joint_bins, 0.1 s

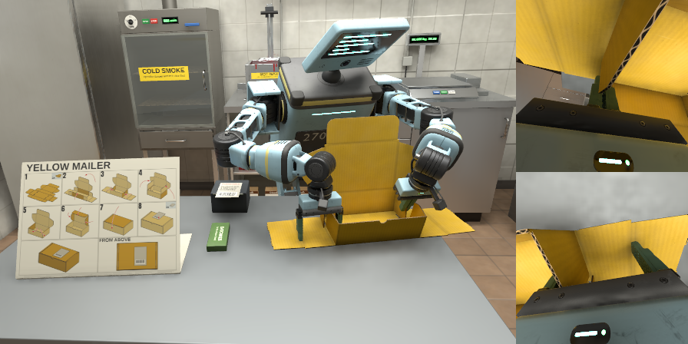R joints 110 35 -82 86 -100 90 -127, 579 -197 15, 2 0 -100, -3 -100 0, 101. L joints 119 7 -96 48 -69 108 -141, 550 87 51, -50 3 -86, -8 -100 1, 3. Torso joints 348. Base. Camera 1451 -527 583, -91 16 -37, 19 98 -4

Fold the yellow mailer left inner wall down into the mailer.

128 128 128 128 128 128 128 233 128 127 128 127 128 128 127 11 128 128 128 128
